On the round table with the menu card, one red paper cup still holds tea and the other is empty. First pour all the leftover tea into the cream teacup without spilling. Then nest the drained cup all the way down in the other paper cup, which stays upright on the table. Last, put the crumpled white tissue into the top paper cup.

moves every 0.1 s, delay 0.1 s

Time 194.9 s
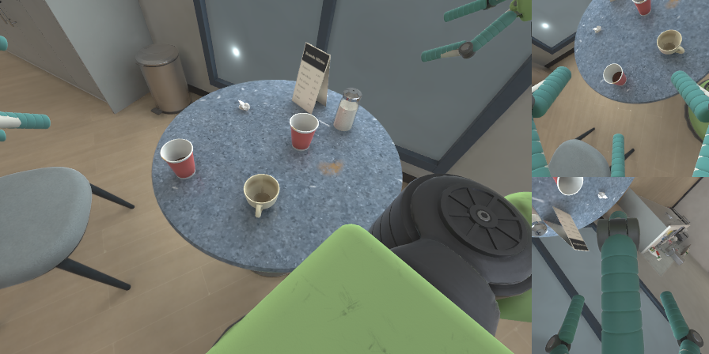C553 R556534347440559554424477440102e612547268 L434539306543563565584500445102e386556229

hold
R497502502501499499500e500503507
R491505505502497498500e501510514
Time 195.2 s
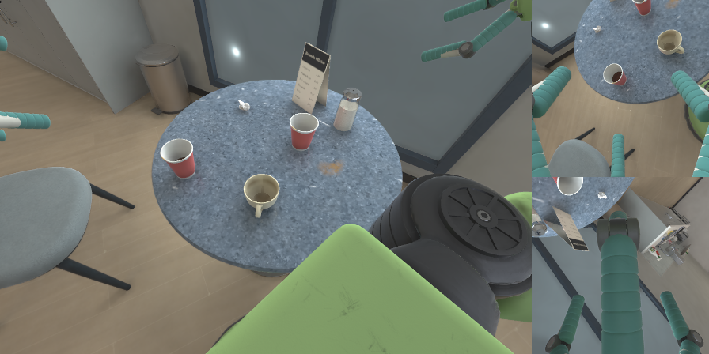C553 R556534347440559554424477440102e612547268 L434539306543563565584500445102e386556229

R481510511505494496500e501512522
R470515517508491494500e500510525 Le500501500
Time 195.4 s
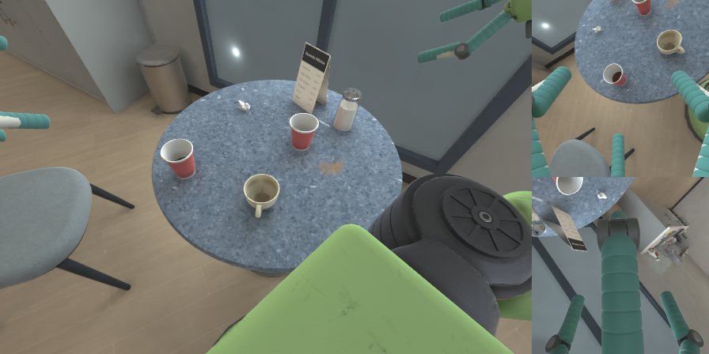C553 R554534348439559554424479438102e612548270 L434539306543563565584500445102e386556230

R461521522511488492500e499506527 Le500501500
R455524524514486490500e499500527
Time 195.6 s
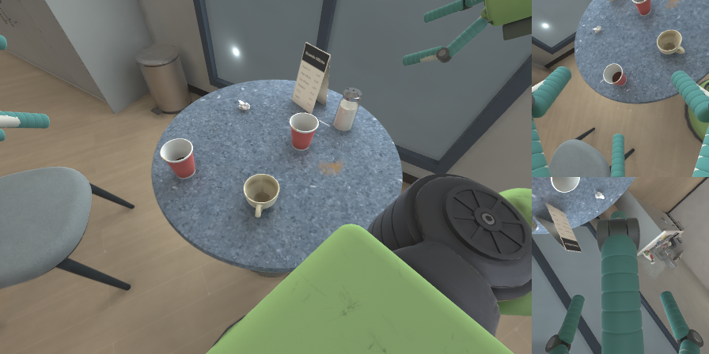C553 R548540351439558553428487432102e612552275 L433541305543563565583500445102e385558229

R452526523515484489500e498497526
R452527521516484489500
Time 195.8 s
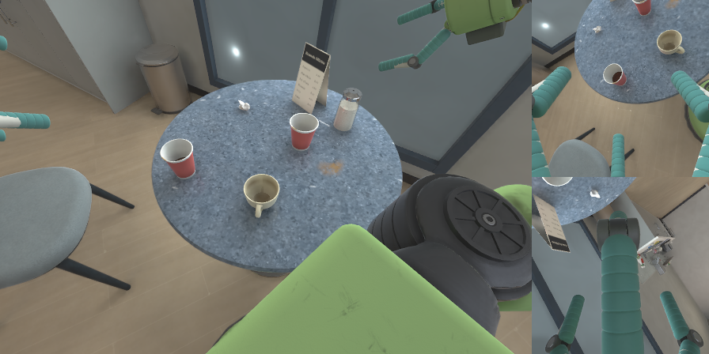C553 R540542356437558553434497425102e612549281 L434539306543563565584500445102e386556230

R453527518516483489500
R454527516516483489500
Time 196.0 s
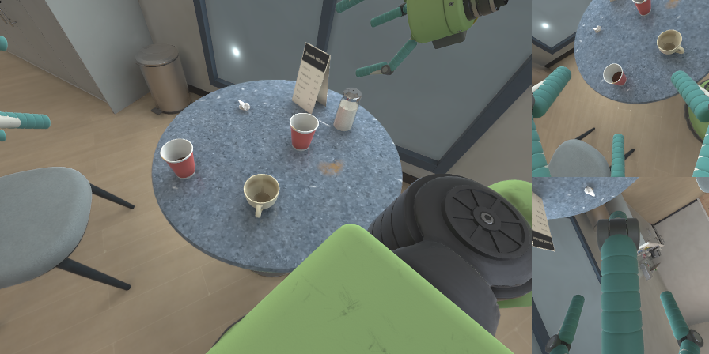C553 R532547359436557552441508419102e611549285 L434539306543563565584500445102e386556230

R455527514516483489500
R455527512516483489500
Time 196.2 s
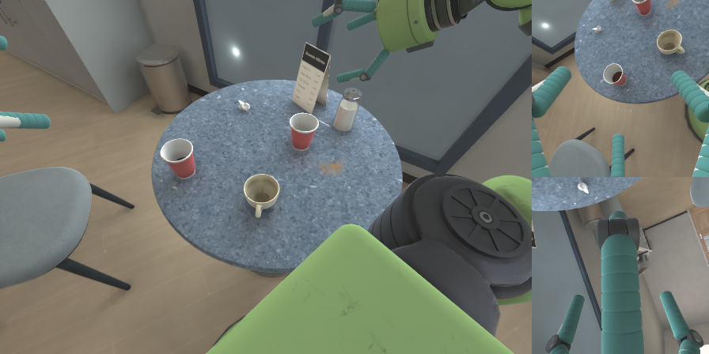C553 R527550361435557551448516416102e610548288 L434539306543563565584500445102e386556230

R456527510516483489500
R457528509516483489500
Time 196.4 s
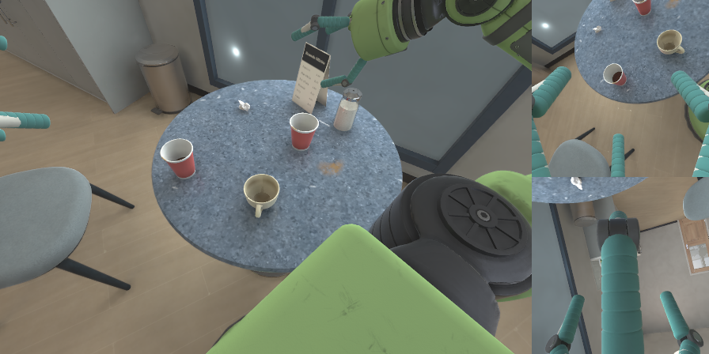C553 R519554363434556550457526413102e609548293 L434539306543563565584500445102e386556230

R457528507516484489500
R458528505516484489500
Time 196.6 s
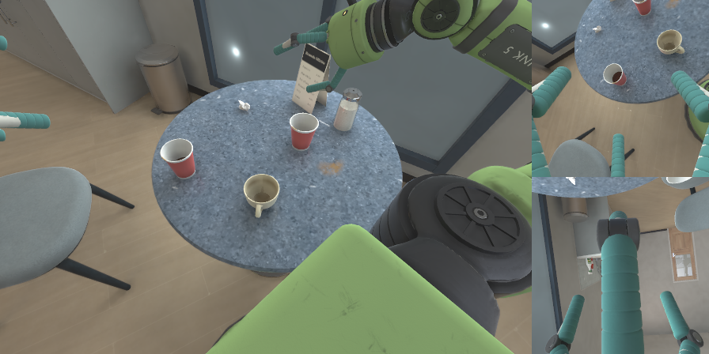C553 R511560365432556548471539413102e606546301 L434538306543563565584500445102e386556230

R458528503516484489500
R458528502516483489500
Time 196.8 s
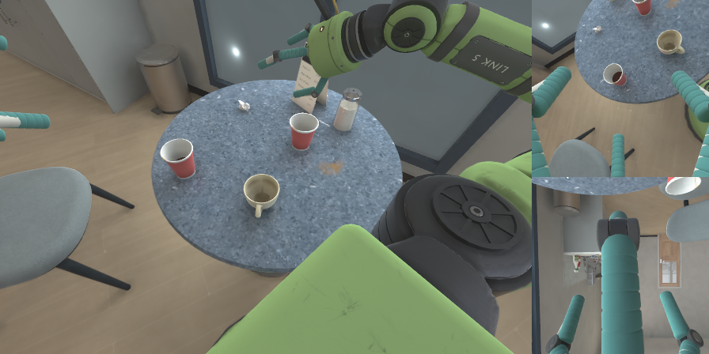C553 R505563365432556547478546414102e605546304 L434539306543563565584500445102e386556230

R458529501516483489500
R458530500516483488500
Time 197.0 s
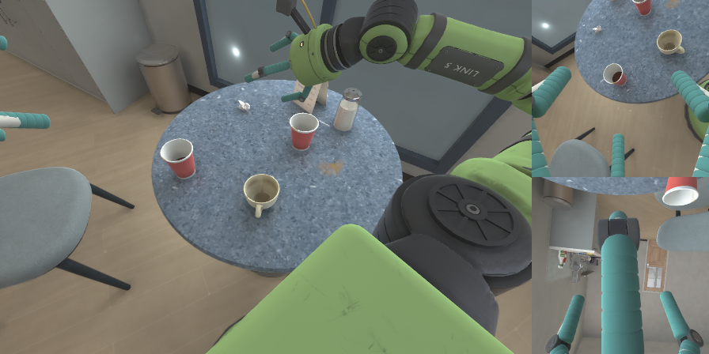C553 R497569366431556545493557418102e600546312 L434538306543563565584500445102e386556230

R458530498516484489500
R458531496516484489500
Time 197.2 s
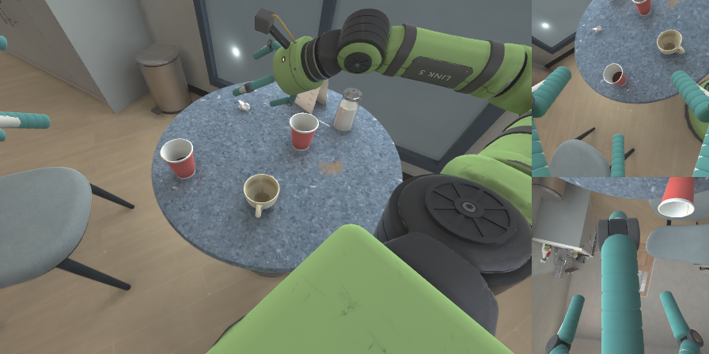C553 R490574365430557544505564424102e596547318 L434539306543563565584500445102e386556230

R458532494515484489500
R458533493515483489500
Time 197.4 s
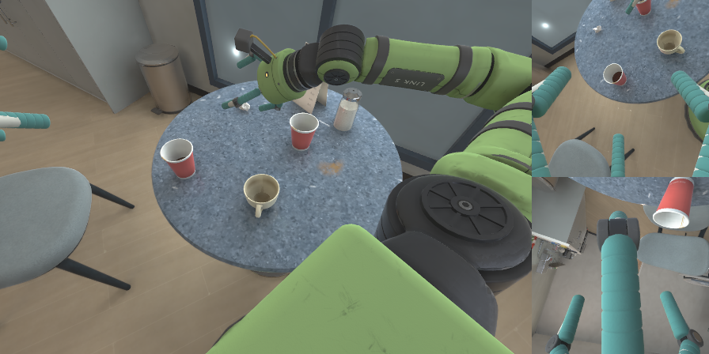C553 R483579365430557542515570430102e591549324 L434538306543563565584500445102e386556230

R457534491516483489500
R456536490516483488500
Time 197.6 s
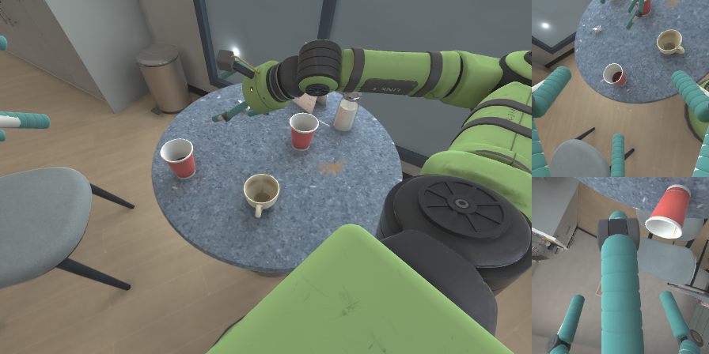C553 R476585363430558540527575439102e585551329 L434539306543563565584500445102e386556230

R455538488516484489500e458517529
R455540486515484489500e455517527
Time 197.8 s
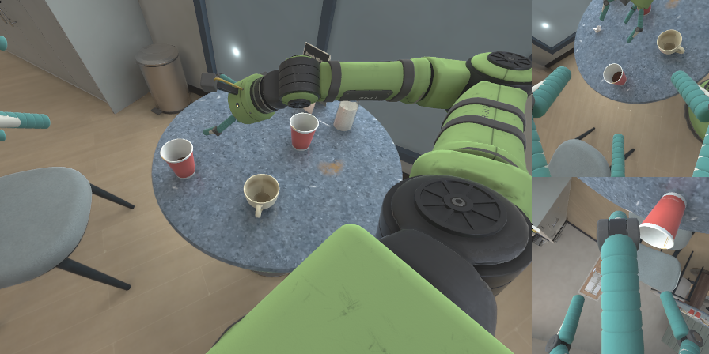C553 R470589362430559539535577446102e582552332 L434538306543563565584500445102e386556230

R456542485514485489500
R457542484513486490500
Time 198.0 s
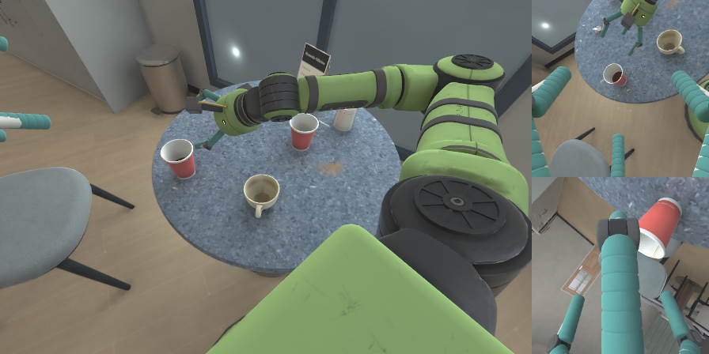C553 R463596360430560538544579457102e575556337 L434539306543563565584500445102e386556230

R464537486510489493500
R473530489
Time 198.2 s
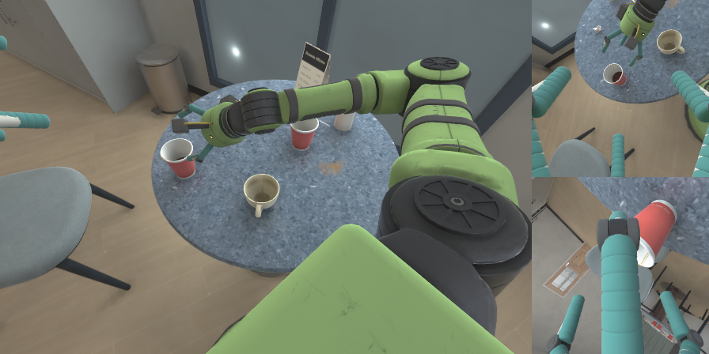C553 R454604357430562537553579468102e563560341 L434538306543563565584500445102e386556230

R484519493
R492511496
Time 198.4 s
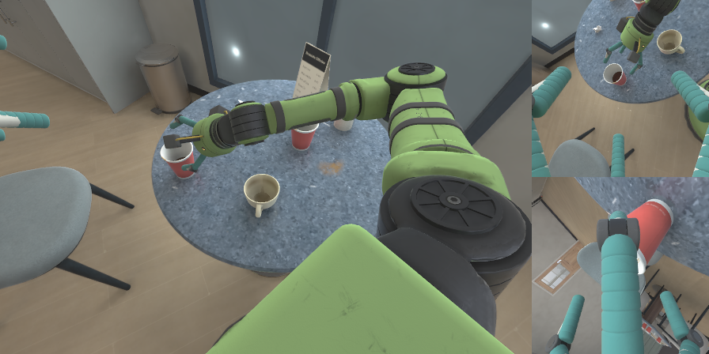C553 R454605354430562536555579471102e564559341 L437536304542563565584500446102e390553227

hold
R499501500500500500500
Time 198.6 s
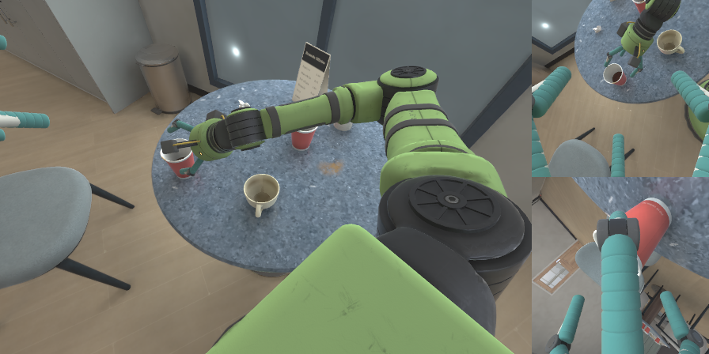C553 R450610355430562537554579471102e559563342 L434538306543563565584500445102e386556230

hold
hold
hold
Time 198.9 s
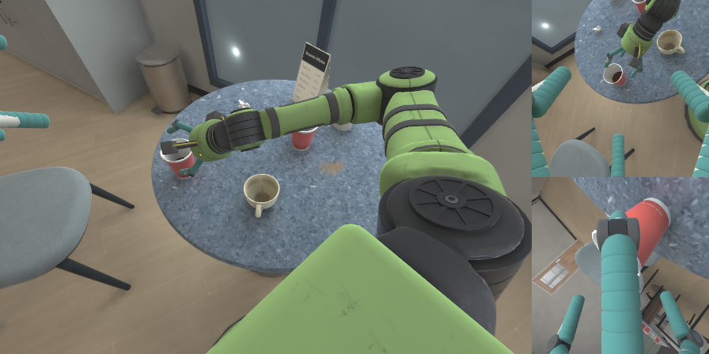C553 R450609355430562537554579471102e559563342 L434538306543563565584500445102e386556230

R499500500
R495503503
R489506506
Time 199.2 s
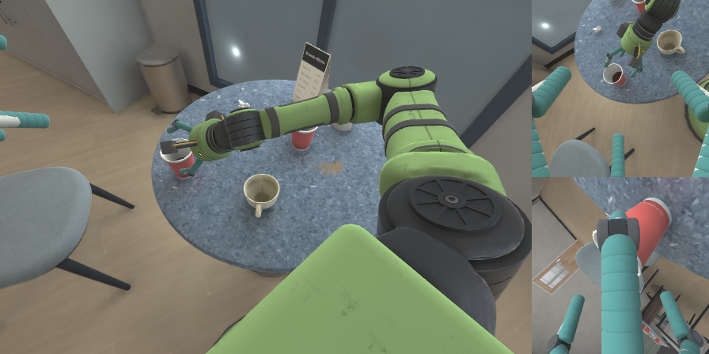C553 R450610355430562537554579471102e558564343 L434538306543563565584500445102e386556230

R481510510
R474513513
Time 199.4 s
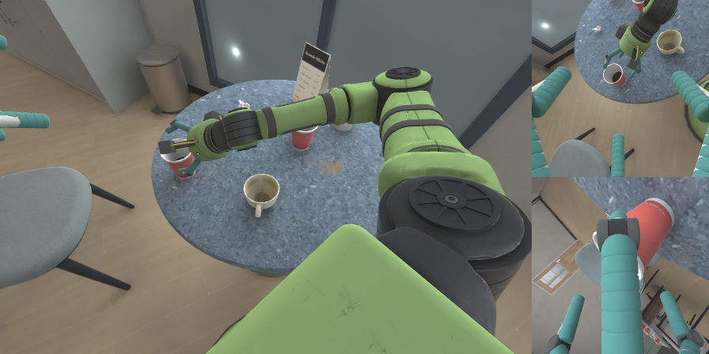C553 R447611357430562537554579471102e556565343 L434538306543563565584500445102e386556230

R474513514
R476511513
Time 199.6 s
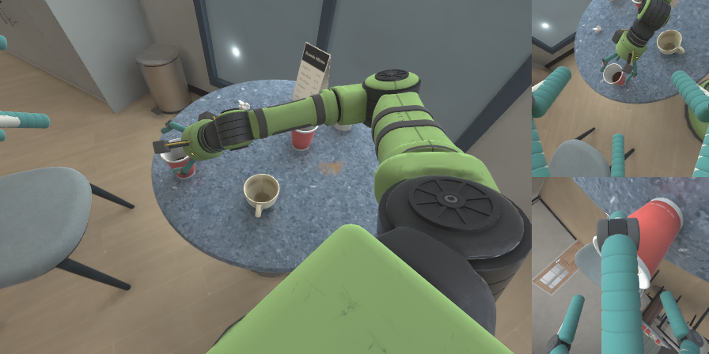C553 R443613359430562537555579471102e551566344 L434538306543563565584500445102e386556230

R482509510
R487506507
